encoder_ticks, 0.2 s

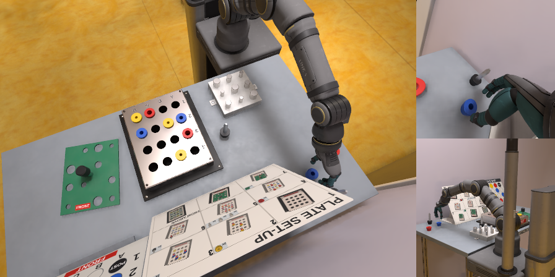R joints 2 46 -1 63 -1 34 3, 683 -19 54, 0 0 -100, 100 -8 0, 45, tips 12 10 105, 17 68 105, 4 69 105. Torso joints 493. Base. Camera 684 -367 660, -35 14 -93, 39 92 -1
2071,2572,2038,2765,2032,2433,2082,45,12,10,105,17,68,105,4,69,105,493,0,0,2048

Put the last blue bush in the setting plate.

2066,2591,2035,2782,2030,2398,2088,46,13,10,105,17,68,105,4,69,105,493,0,0,2048
